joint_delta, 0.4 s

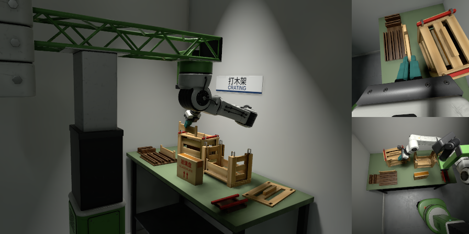R joints 1 72 -79 98 -110 65 4, 634 492 1071, 0 62 -78, 100 0 0, 7. Torso joints 494. Base. Camera -311 -879 1355, 53 84 -14, 85 -53 3

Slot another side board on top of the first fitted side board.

R647497501564573521409493 B500500500
